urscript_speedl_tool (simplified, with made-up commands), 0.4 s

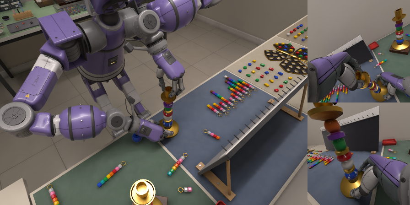R 23 643 444, 47 71 53, 75 -1 -66, 40, tips 15 9 125, 16 84 126, 6 43 73, -10 41 65. L 36 439 457, -1 100 -1, -77 -1 64, 21, tips 14 -27 124, 24 -63 125, 6 -65 125, -10 -42 57. Base. Camera 666, -2 74 68, 100 3 0

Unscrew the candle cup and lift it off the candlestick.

right: speedl(in_tool([0.000, 0.000, 0.000, 0.00, 0.00, 0.00]), a=5)
right: rq_move(149)
right: set_thumb([0.000, 0.000, 0.000])
right: set_index([0.000, 0.000, 0.000])
right: set_middle([0.000, 0.000, 0.000])
right: set_ring([0.000, 0.000, 0.000])
left: speedl(in_tool([-0.001, -0.002, -0.001, 0.02, 0.00, -1.99]), a=5)
left: rq_move(237)
left: set_thumb([0.000, 0.000, 0.000])
left: set_index([0.000, 0.000, 0.000])
left: set_middle([0.000, 0.000, 0.000])
left: set_ring([0.000, -0.002, -0.003])
set_base([0.000, 0.000, 0.000])
